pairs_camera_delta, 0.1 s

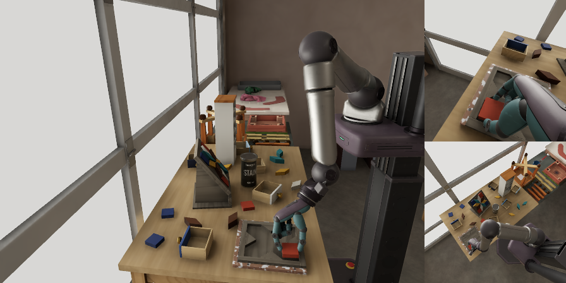R 218 300 846, 2 100 -9, -98 4 20, 26, tips 15 16 124, 15 71 125, 6 45 63, -10 43 56, -22 42 50. Base. Camera 628, -4 -94 -35

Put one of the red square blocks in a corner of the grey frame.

position x=+0 y=+8 z=+2 rotation rx=-0.2 ry=-0.2 rz=+0.6 grip=-15 thumb thumb_x=+1 thumb_y=+13 thumb_z=-2 index index_x=+2 index_y=-13 index_z=-3 middle middle_x=+0 middle_y=+0 middle_z=+0 ring ring_x=+0 ring_y=+0 ring_z=+0 little little_x=+1 little_y=+0 little_z=+0
